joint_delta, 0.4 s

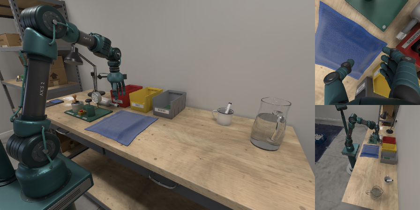R joints -6 14 101 -1 64 -29, 508 57 152, 0 1 -100, 81 59 1, 69, tips 0 -45 144, 35 43 146, 12 43 147, -12 43 146, -35 43 146. Camera -130 -651 423, 79 50 -35, 53 -85 -2

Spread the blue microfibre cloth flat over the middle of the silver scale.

R560398563501543440501t500500500i500500500m500500500r500500500l500500500
